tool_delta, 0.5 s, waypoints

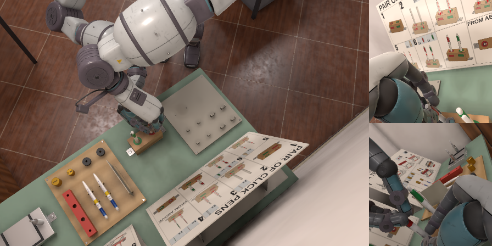R -108 965 340, 59 25 -77, -79 0 -61, 0, tips 22 44 152, 25 70 155, 9 56 80. L -105 898 332, 0 100 2, -94 0 34, 0, tips 21 -51 152, 34 -77 154, 9 -61 154. Base. Camera 1838, 0 94 34, 100 0 0

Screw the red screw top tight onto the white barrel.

R500499500500500500501t501505499i501493498m500500500 L497497501500500619500t501492498i499504499m500503498 B500500500
